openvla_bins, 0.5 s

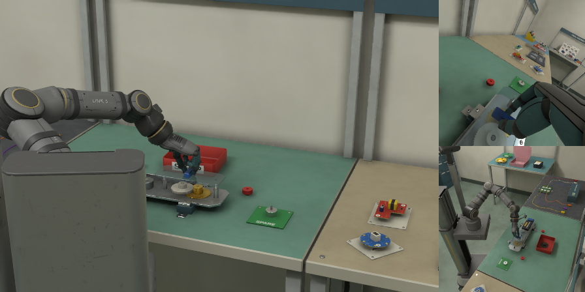R -71 59 1782, 11 77 63, 94 13 -32, 4, tips 13 26 104, 13 48 105, 6 38 53. Base. Camera 1664, 0 -93 -38

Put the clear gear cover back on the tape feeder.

128 130 128 128 130 128 0 128 128 128 128 128 128 128 128 128 128 128 128
